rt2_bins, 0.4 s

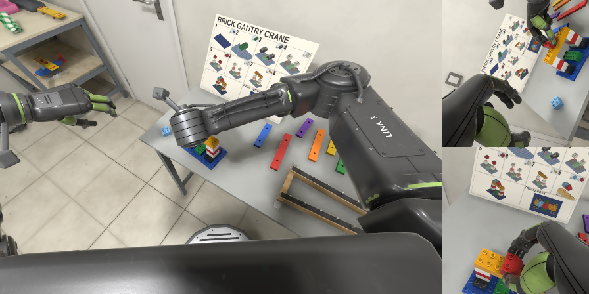R 441 45 924, 26 30 -92, 74 -67 -1, 26, tips 15 26 124, 23 67 125, 6 67 125, -10 43 56, -22 42 51. L 428 306 1007, 46 -9 -88, -38 88 -29, 44, tips 15 -17 124, 24 -76 125, 6 -77 125, -10 -40 66, -21 -39 59. Base. Head -3 57. Camera 92 -1 1356, 54 -3 -84, -5 -100 0

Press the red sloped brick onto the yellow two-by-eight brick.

0 126 129 127 128 128 128 226 128 129 127 128 128 128 128 128 128 128 128 128 128 128 128 128 128 128 128 128 128 137 128 128 128 128 128 128 128 128 128 128 128 128 128 128 128 128 128 128 128 128
